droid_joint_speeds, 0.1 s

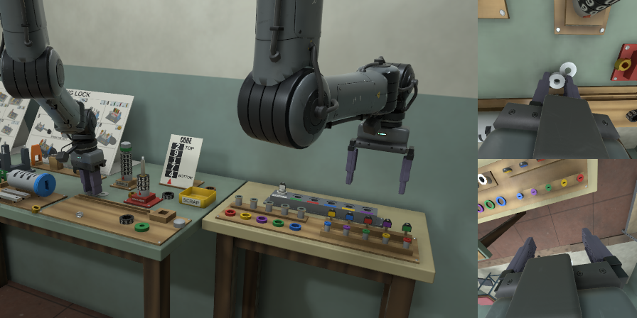R joints -4 -2 16 103 -2 -98 -14, 394 -345 993, 0 0 -100, 0 -100 0, 94. L joints 4 1 37 66 -9 -66 -35, 378 444 821, 10 -4 -99, -12 -99 3, 31. Torso joints 677. Base. Camera -416 -399 1244, 87 40 -27, 43 -90 5

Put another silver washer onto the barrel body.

[0.00, 0.00, 0.00, 0.00, 0.00, 0.00, 0.00, 0.00, -0.19, -0.24, -0.03, 0.90, -0.06, -0.61, 0.11, 0.72, 0.000, 0.000, 0.000, 0.00]
